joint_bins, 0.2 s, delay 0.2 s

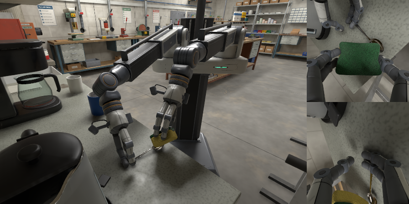R joints 21 80 250 43 -59 110, 809 -312 26, 59 40 -70, -59 -38 -71, 14, tips 0 -16 145, 12 15 147, -12 15 147. L joints -30 87 236 -2 -52 12, 745 -217 79, 51 -26 -82, -79 23 -57, 73, tips 0 47 145, 12 -42 147, -12 -44 147. Torso joints 701. Camera 1141 -223 377, -89 -6 -44, -7 100 0

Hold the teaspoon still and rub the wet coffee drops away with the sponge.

128 128 128 128 128 128 45 128 128 128 128 128 128 128 128 128 129 126 132 127 127 127 117 128 128 128 128 128 128 128 128 128 128
